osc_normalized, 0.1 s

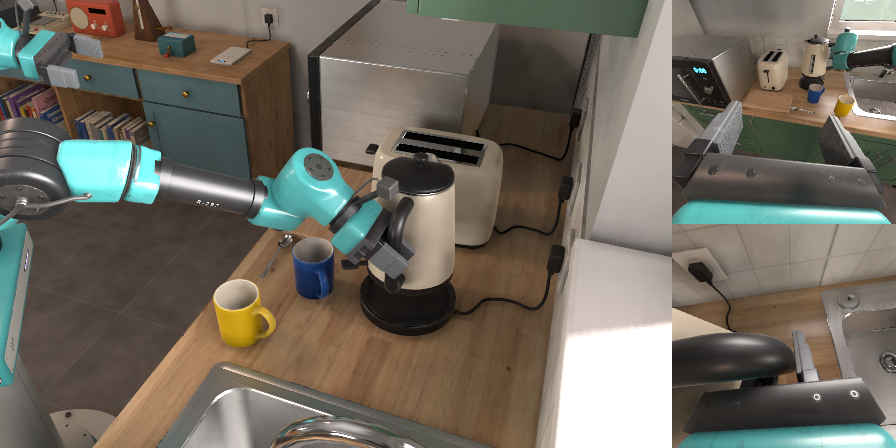R 851 -525 203, 61 -56 -56, -64 -77 7, 24. L 416 45 370, 88 -44 -16, -46 -86 -20, 94. Camera 552 -1151 787, 24 77 -60, 95 -31 -1

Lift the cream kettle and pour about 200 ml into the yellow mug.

[0.000, 0.000, 0.000, 0.006, -0.011, 0.000, 1.00, 0.000, 0.000, 0.000, 0.000, 0.000, 0.000, -1.00]
